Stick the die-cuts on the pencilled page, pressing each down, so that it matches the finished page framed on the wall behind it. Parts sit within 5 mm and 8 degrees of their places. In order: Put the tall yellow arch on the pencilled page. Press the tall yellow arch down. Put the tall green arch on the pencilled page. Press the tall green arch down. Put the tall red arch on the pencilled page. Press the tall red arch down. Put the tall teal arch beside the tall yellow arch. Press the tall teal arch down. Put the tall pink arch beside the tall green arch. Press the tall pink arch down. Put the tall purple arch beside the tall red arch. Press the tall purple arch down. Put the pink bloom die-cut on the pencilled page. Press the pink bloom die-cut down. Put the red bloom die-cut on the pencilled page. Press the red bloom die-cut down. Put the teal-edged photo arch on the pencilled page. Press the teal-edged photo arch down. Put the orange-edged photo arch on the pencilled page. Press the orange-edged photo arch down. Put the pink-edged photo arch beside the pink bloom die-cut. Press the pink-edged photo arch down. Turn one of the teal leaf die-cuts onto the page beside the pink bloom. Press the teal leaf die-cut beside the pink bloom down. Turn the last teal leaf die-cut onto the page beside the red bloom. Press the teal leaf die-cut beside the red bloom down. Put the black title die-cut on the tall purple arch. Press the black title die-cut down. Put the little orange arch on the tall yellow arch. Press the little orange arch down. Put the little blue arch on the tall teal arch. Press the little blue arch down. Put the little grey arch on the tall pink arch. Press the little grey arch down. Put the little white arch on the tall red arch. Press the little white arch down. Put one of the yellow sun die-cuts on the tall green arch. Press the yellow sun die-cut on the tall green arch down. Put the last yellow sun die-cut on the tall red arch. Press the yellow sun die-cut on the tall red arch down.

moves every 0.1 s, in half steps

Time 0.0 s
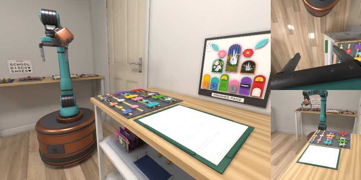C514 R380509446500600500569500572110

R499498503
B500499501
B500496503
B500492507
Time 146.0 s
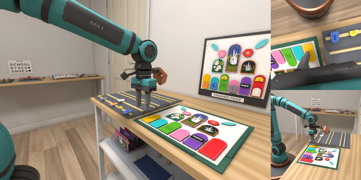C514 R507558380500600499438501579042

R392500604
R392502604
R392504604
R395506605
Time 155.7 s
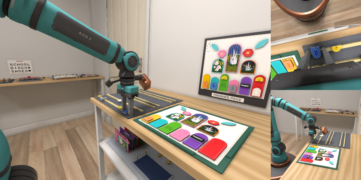C514 R490567391500600500438500579036

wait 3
R499498498500500500494
hold
hold
R499484498
R502474496
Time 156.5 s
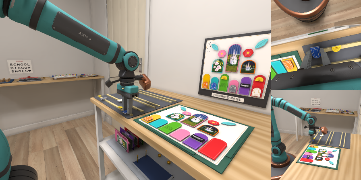C514 R490567391500600500438500579029

R516466484
R534468467
R558472445
R575476431
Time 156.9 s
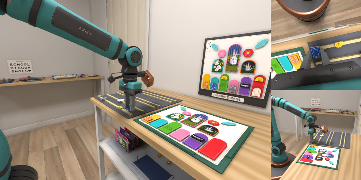C514 R494562387499600500438499579029

R584482421
R587490419499500498500
R588498417
R587506419
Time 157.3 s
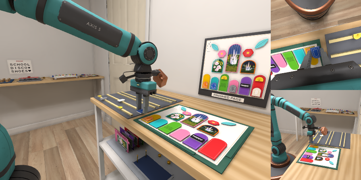C514 R508560375499600501438499579029

R576512428
R561516442
R536512463
hold
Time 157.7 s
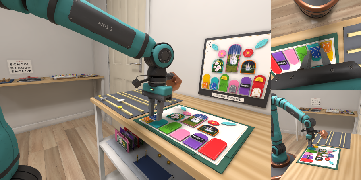C514 R518562365499600501439499579029

hold
R499498498
hold
hold
R500510500
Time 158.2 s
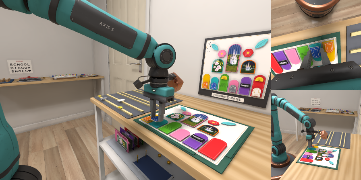C514 R520563364500600500438500579029

R498520501
R498526501
R497522499
R497514499
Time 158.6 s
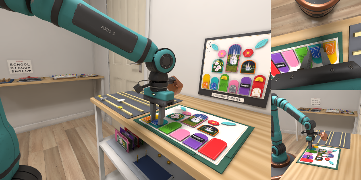C514 R520567364500600500438500579029

R499506498500500500510
R499500498500500500507
hold
hold
R497496499
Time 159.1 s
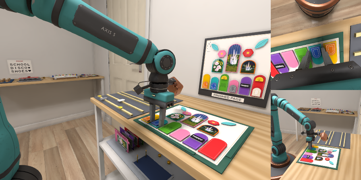C514 R520568364500600500438500579036

R497488499
R497480499
R500480500
R500486500500500500464
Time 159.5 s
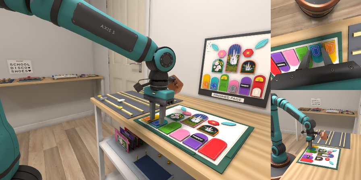C514 R520566364500600500438500579036

R503494501
R503498501
R503502501
R500506500
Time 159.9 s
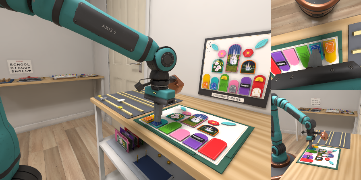C514 R521565365500600500438500579000

R498510501
R497512499
hold
hold
hold
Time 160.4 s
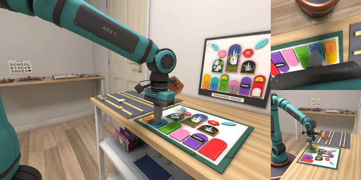C514 R521567365500600500438500579000

R499488498
R495476503
R479468519
R458468543500500500540
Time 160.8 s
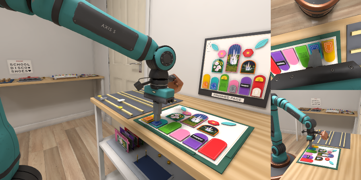C514 R520565365500600500439500579000

R434474570502500499540
R418476589502500499536
R408480600
R402480603500500500500
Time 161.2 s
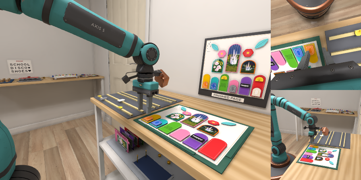C514 R507560380500600500438500579042

R401484604
R402486606
R402488606
R402490606
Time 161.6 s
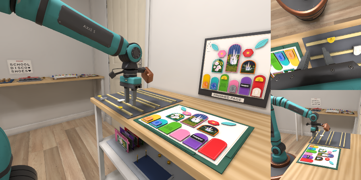C514 R491558398501600499438501579042

R402492606
R402494606
R402498606
R402500606
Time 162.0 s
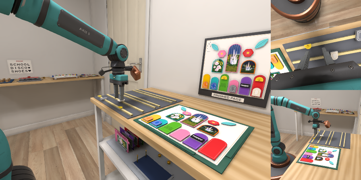C514 R476558415501600499438501579042

R402502606
R402504606
R402508606
R405510604
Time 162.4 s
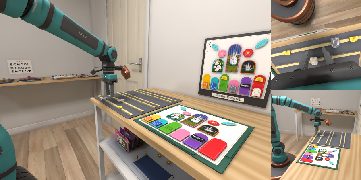C514 R460559432501600499438501579042

R417512592
R432510574
R455508547
hold
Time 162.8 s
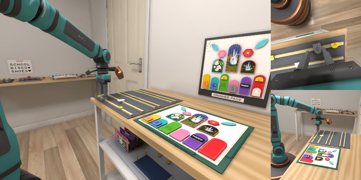C514 R449561444501600500438501579042

hold
hold
hold
R500516500
R497532499500502500500
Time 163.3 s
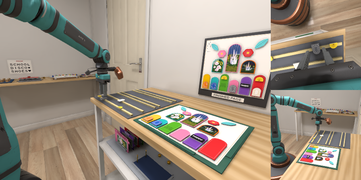C514 R449561444500600500438500579042

R497540499
R497532499
hold
R499506498
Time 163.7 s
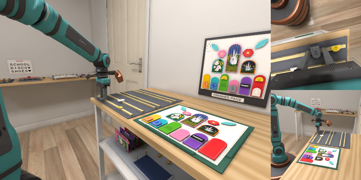C514 R449567444500600500439500579042

hold
R499498498500500500483
hold
hold
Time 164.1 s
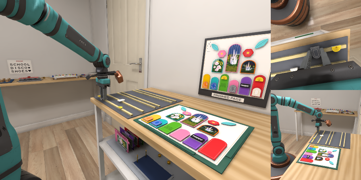C514 R449567444500600500439500579029

hold
hold
R500498500502500499494
hold
hold
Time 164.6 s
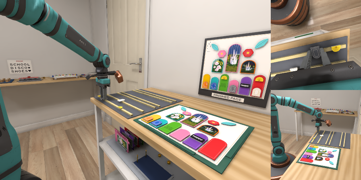C514 R449567444500600500439500579029

hold
R499486498
R503474494
R518468476
R537472453
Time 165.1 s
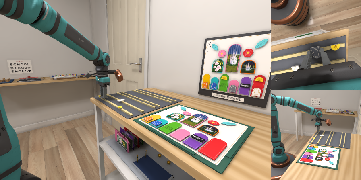C514 R449565444500600501439500579029

R561478425
R580480407
R589482395
R594484390
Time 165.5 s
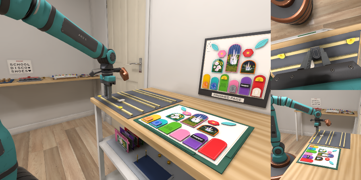C514 R461561431500600501439499579029

R594486387
R594488387
R594490387
R594492387
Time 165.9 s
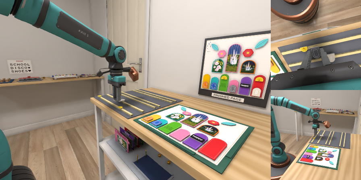C514 R476559413500600501439499579029

R594494387
R594494387
R594496387
R594498387
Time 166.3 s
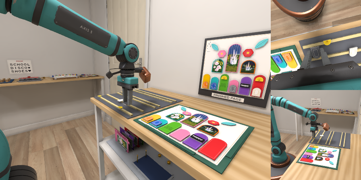C514 R490559397500600501439499579029

R594500387
R594500387
R594502387
R595504389
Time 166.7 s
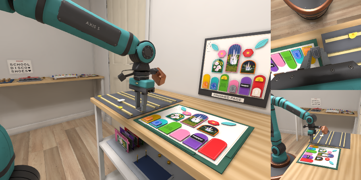C514 R507559377500600501439499579029

R594506387
R594508387
R594510387
R592512391497498499500
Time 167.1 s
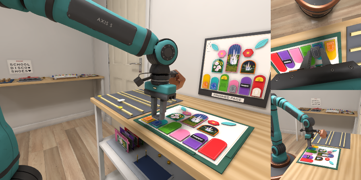C514 R520560362500600501439499579029

R581514404
R564512423
R540508449
hold
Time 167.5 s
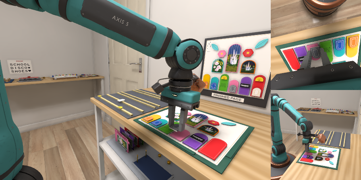C514 R534563346500600500439500579029

hold
R499498498
hold
hold
R497510499
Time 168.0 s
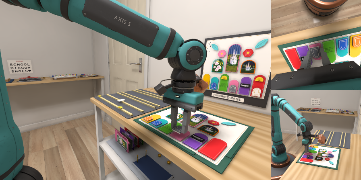C514 R535563345500600500439500579029

R497520499500502500500
R497528499
R499524498
R497514499
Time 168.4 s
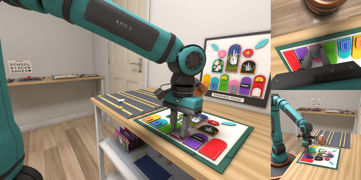C514 R535567345500600500439500579029

R497506499502500499510
R497500499502500499507
hold
R499498498500500500500
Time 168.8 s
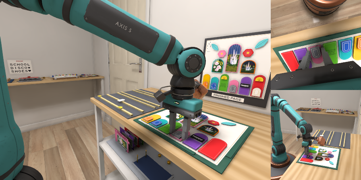C514 R535568345500600501439500579036

R499496498
R499488498
R497480499
R498478501
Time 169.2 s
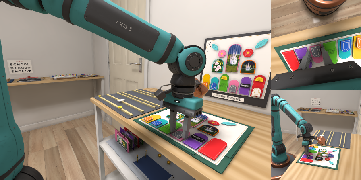C514 R535566345500600500439500579036

R501484502500500500464
R504492502
R505498501
R503504501
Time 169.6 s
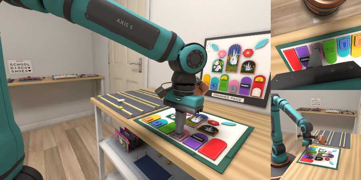C514 R536565345500600500439500579000

R500508500
R497510499
R497510499
R499508498
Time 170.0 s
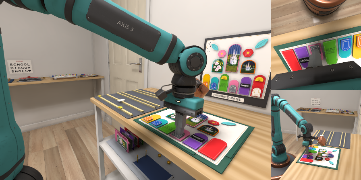C514 R536567345500600500439500579000

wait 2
R499490498
R497476502
R484468523
R465468548500500500540
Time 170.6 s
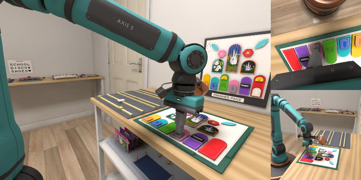C514 R536565346500600500439500579000

R447472579500500500540
R433476599500500500536
R425478613
R420482618
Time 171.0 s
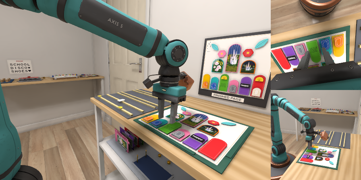C514 R526561361500600500439500579042

R419484619
R420486618
R420488618
R420490618
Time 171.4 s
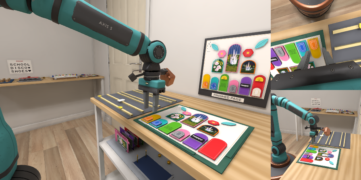C514 R514559380500600499439501579042

R420492621
R420494621
R420498621
R419500619
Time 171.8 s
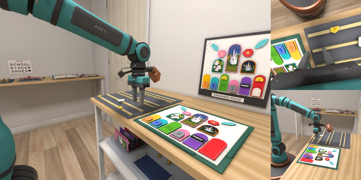C514 R501558399500600499439501579042

R419502619
R420504618
R421506620
R422508617503498501500
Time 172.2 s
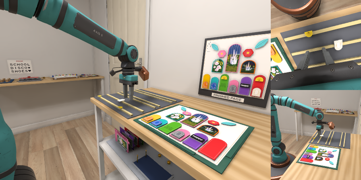C514 R488559419500600499439501579042

R430510603
R444512583
R466508552
R483504526
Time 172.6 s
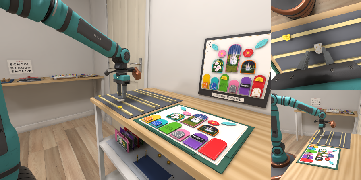C514 R478561434500600500439500579042

hold
hold
hold
R499516498500502500500
R497532499
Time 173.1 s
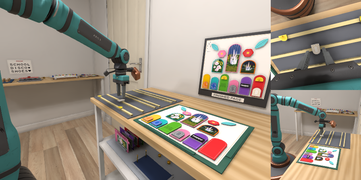C514 R478561435500600500439500579042

R497538499
R497530499
R499516498
hold
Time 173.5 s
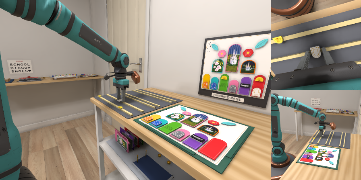C514 R478567435500600500439500579042

hold
hold
R499498498500500500483
hold
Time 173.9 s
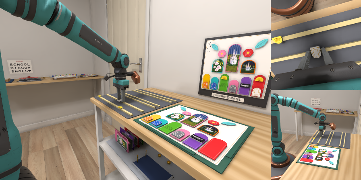C514 R478567435500600500439500579038

hold
hold
hold
R497498499500500500494
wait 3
R499484498
R501474495
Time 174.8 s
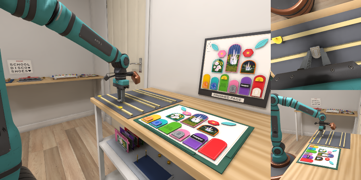C514 R478567435500600500439500579029

R515468475
R531472450
R552478419
R565480397
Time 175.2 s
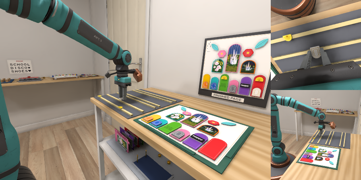C514 R482563429499600500439499579029

R573482383
R576482380
R578486379
R578488379
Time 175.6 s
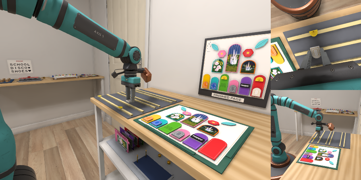C514 R494560410499600501439499579029

R579490378
R578490376
R578492376
R578494376
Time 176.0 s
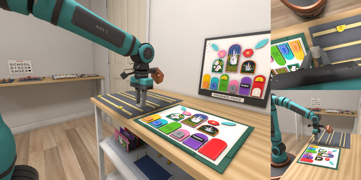C514 R507559390499600501439499579029

R578496379
R578498379
R578500379
R579500378
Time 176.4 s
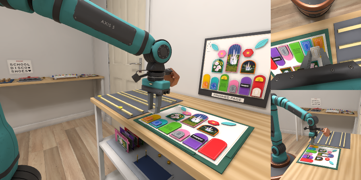C514 R520559371499600501439499579029

R579502378
R579504378
R578506376
R578508376
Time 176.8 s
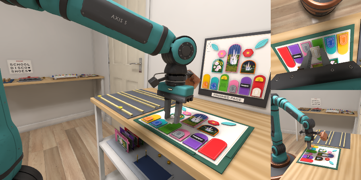C514 R533559351499600501439499579029

R577510377
R577512381
R567514396
R555512415
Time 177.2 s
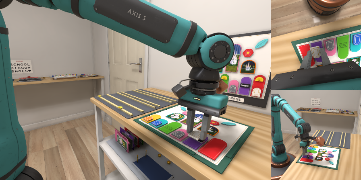C514 R545562332499600501439499579029

R533508446
hold
R504500491
hold
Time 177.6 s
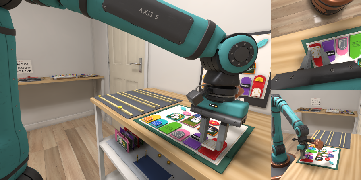C514 R550563326500600500439500579029

hold
R499510498
R500520500
R500526500
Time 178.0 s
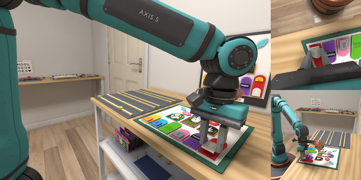C514 R550564325500600500439500579029

R500522500
R497514499
R497506499500498500510
R497500499500498500507
